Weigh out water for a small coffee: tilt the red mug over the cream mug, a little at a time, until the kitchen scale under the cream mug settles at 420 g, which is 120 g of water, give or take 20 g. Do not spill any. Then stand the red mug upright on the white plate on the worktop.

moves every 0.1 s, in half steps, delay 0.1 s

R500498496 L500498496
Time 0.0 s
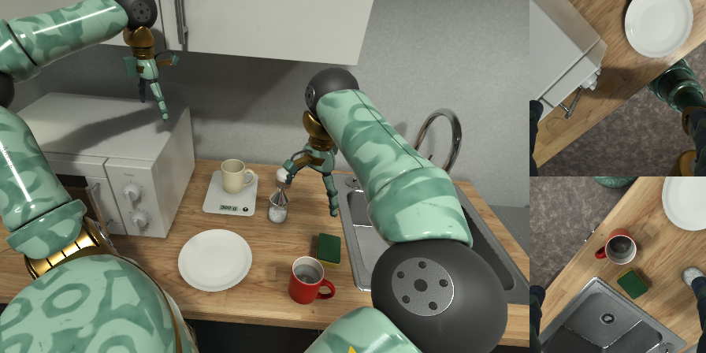C538 R522579345500600500433500574083t500451596i500549597e532549283 L447567390500600500567500425083t500550596i500451597e401544352

L500498496500502496500
L499496494502504490500e486514508
L500496489505506481500e470530515
L500494485506510469500e459542516
R498500496 L503492481511516456500
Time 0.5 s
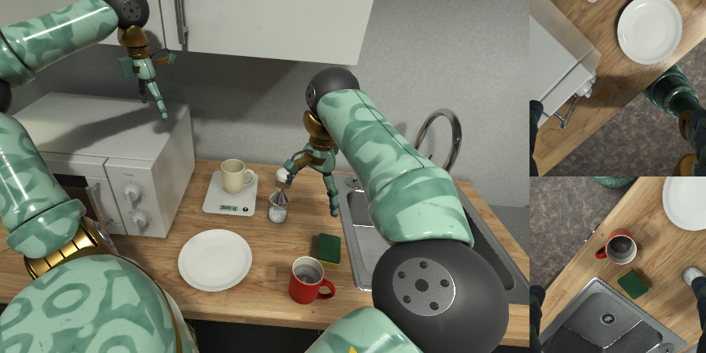C538 R522579345500600500433500574083t500451596i500549597e532549283 L448566389514599502562493422083t500550596i500451597e395550354

L506490480515520443500
L510490478520520435500
L514490477524522429500
L518490477524522431500e476634554
L520488480525518441500e492608543
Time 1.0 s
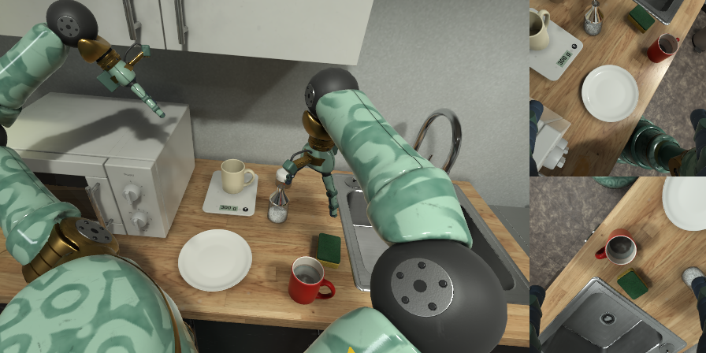C538 R522579345500600500433500574083t500450596i500549597e532549283 L451564384568573511537479410083t500550596i500451597e382577362

L523488483525514452500e487562506
L524488481525512452500e470538471
L529486481534512442500
L539484483544512431500
L550484485549510427500
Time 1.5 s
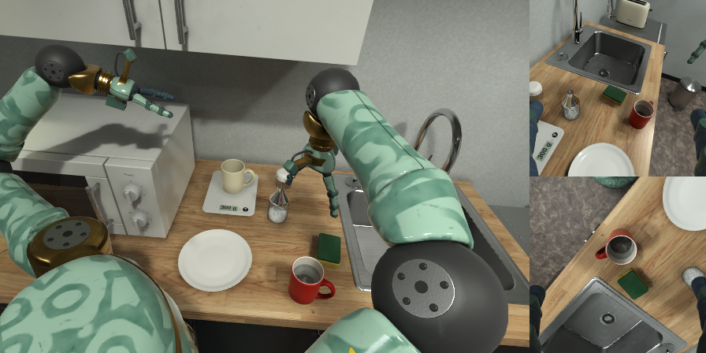C538 R522579344500600500433500574083t500450596i500549597e532549283 L460560381596525515517494402083t500550596i500451597e375590356

L558482488553508427500
L565482489557506430500
L567484488557502436500
L560486492549498448500
L551488493541498458500
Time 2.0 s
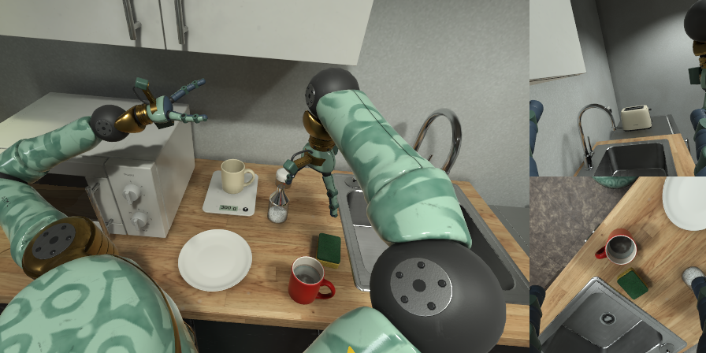C538 R522579345500600500433500574083t500450596i500549597e532549283 L476555378592461506520532407083t500550596i500451597e381598365

L549490492537498464500
L559492490544498461500
L577494493555496452500
L594498490566496447500e621434572
L604506488568494446500
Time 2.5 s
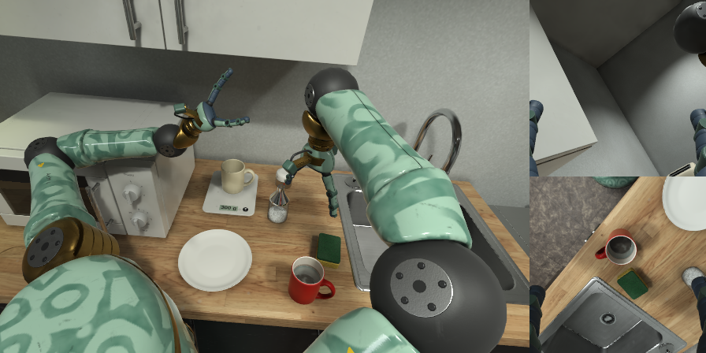C538 R522579345500600500433500574083t500450596i500549597e532549283 L494553377570431482541559430083t500550596i500451597e402589382

L606514483566492452500
L606528478560490459500
L602542473550486465500
L598560469535482474500e623512501
L586576463515478485500
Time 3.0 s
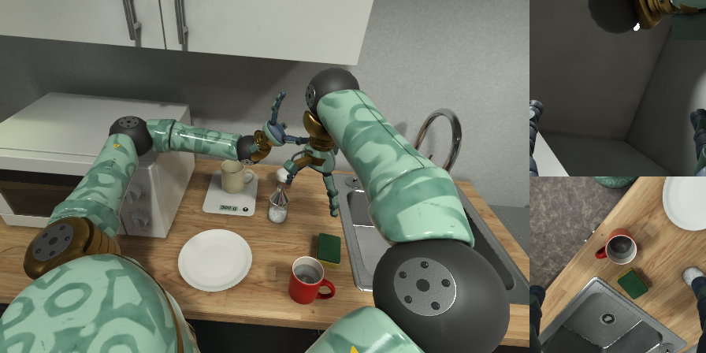C538 R522579345500600500433500574083t500450596i500549597e532549283 L522563371548427452569565469083t500550596i500451597e439585388

L572590460495474493500
L555600456475470498500
L541608454458468503500e555588485
L527612451441468506500e551598476
L513612451431468506500e551608463
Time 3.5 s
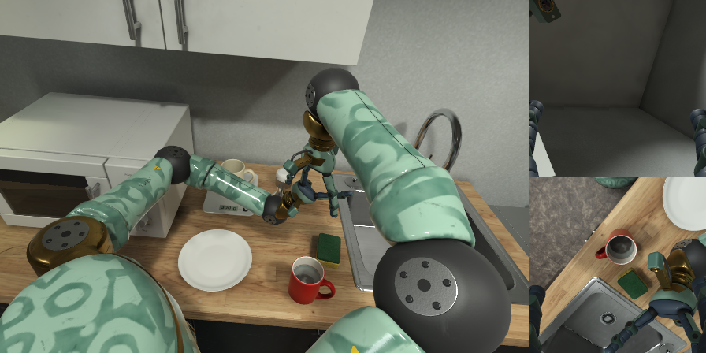C538 R522579345500600500433500574083t500450596i500549597e532549283 L536590361556418487577557472083t500550596i500451597e455605385

L505608452424468507500e549614448
L497604453420470506500e547614432
L491600454417470503500e543610418
L489596455416470502500e528614399
L486592458416472502500e508618379
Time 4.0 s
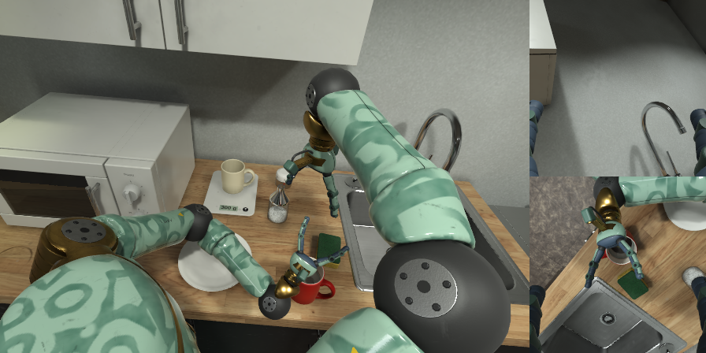C538 R522579344500600500433500574083t500450596i500549597e532549283 L536618350553439560585534459083t500550596i500451597e466635365

L483588461416472502500e491610362
L482582464419472500500e486588356
L482572469426474500500e484562363
L483560475436478499500e488534387
L485548480450484500500
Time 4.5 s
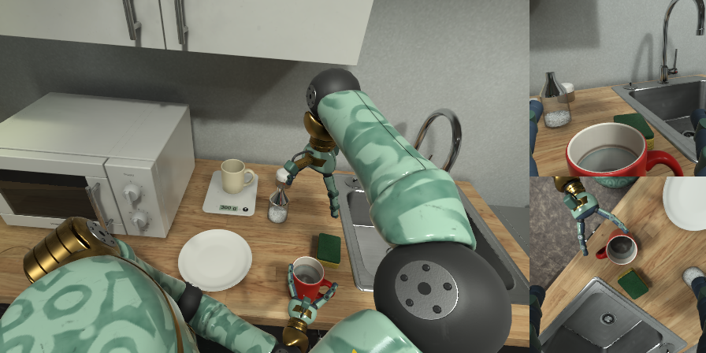C538 R522579344500600500433500574083t500450596i500549597e532549283 L532640342533497594594507467083t500550596i500451597e463656330

L489534485462488499500
L493524490476492500500e507498482
L495512493487496499500e507498497
hold
hold
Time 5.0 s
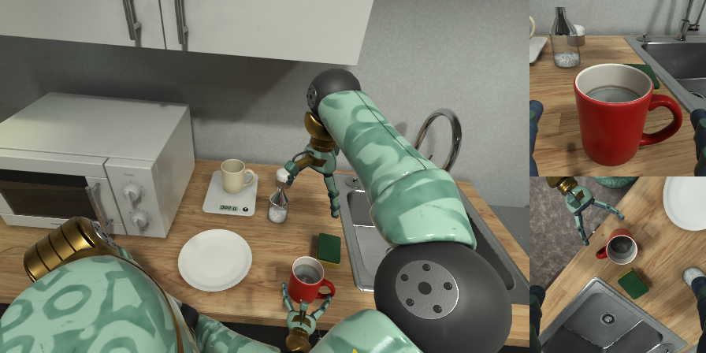C538 R522579344500600500433500574083t500450596i500549597e532549283 L530646340527516595596500472083t500550596i500451597e463656325

L498498501500500500500
hold
L498502501
L497510503
L497522508
L497538514
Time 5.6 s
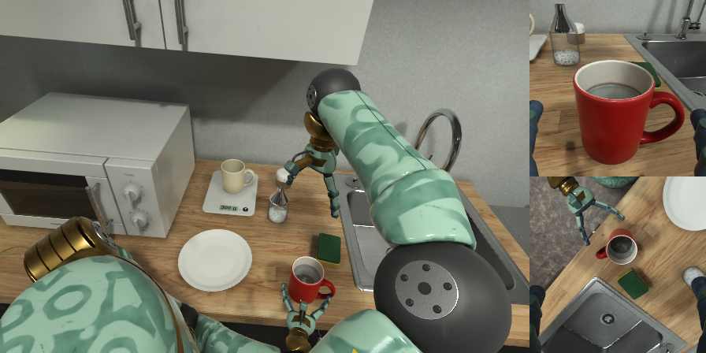C538 R522579344500600500433500574083t500450596i500549597e532549283 L530649341527516595596500472083t500550596i500451597e463657325

L500548520
L501550523
L502542530
L504528533
L507514536e506494524
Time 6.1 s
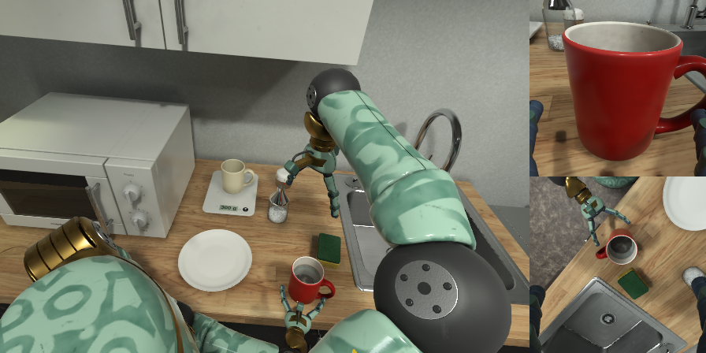C538 R522579344500600500433500574083t500450596i500549597e532549283 L531660348527516595596500473083t500550596i500451597e460658327

L508504538
L508500538
L507498532
L507498525
L503498516
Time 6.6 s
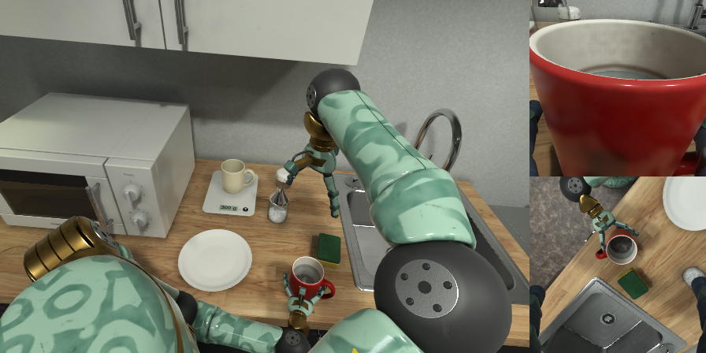C538 R522579344500600500433500574083t500450596i500549597e532549283 L534661357527516595596500473083t500550596i500451597e461656332

L500498509
hold
L498498501
hold
hold
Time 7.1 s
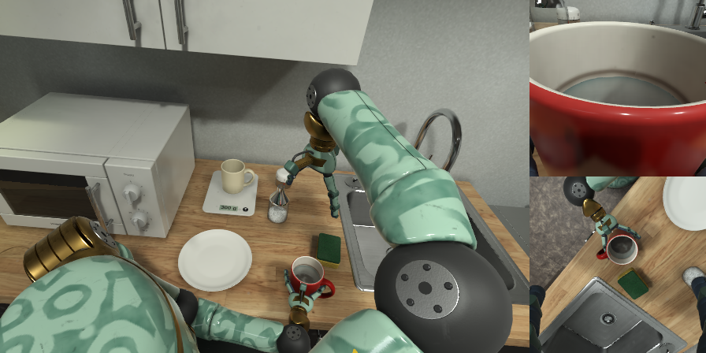C538 R522579344500600500433500574083t500450596i500549597e532549283 L534661358527516595596500472083t500550596i500451597e461656333

hold
hold
L496496500
hold
hold
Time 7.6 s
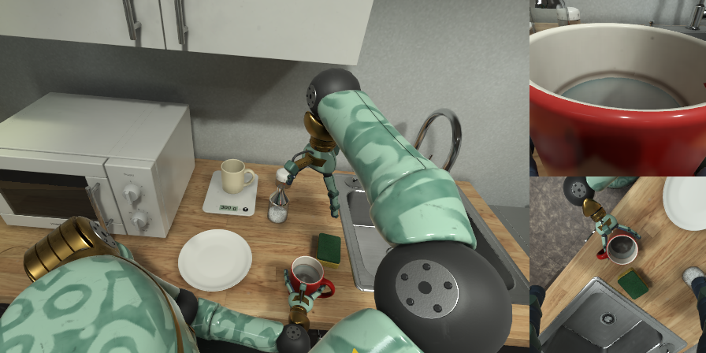C538 R522579344500600500433500574083t500450596i500549597e532549283 L534661358527516595596500472083t500550596i500451597e461656333

hold
Li500505500
L497498499
Li500505500
Li500504500
Li500504500
Li500504500
Lt500492503i500510502
Lt500474504i500536497
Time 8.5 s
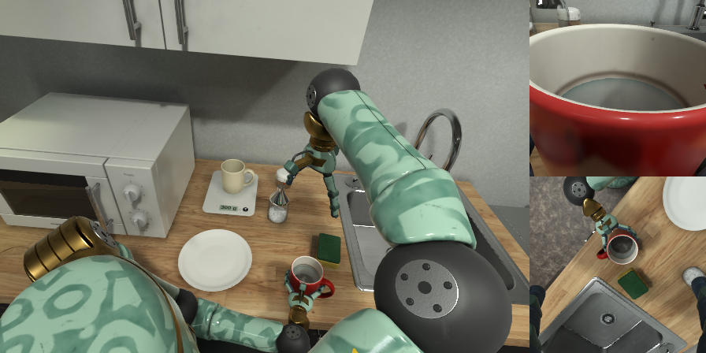C538 R522579344500600500433500574083t500450596i500549597e532549283 L534661358527516595596500472079t500549597i500459597e461656333

Lt500457500i500555482
Lt500454496i500560473
L497496499t500459496i500561472
L497490499
L496482500i500560474
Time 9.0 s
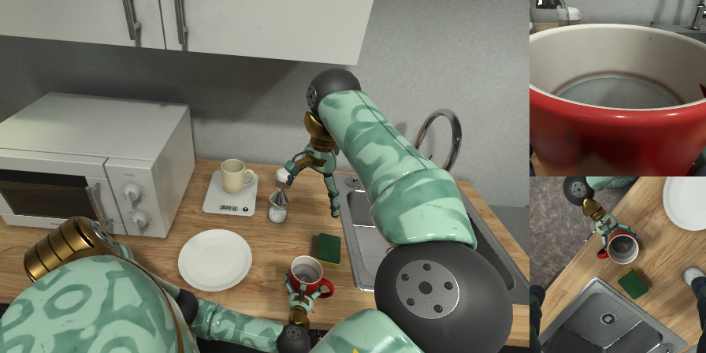C538 R522579344500600500433500574083t500450596i500549597e532549283 L534660358527517595596500472070t500540599i500459597e461656333

L493472503t500462496
L485464511499498498500
L475458517
L462456527500496500500e480502530
L451458539500494500500e473502538
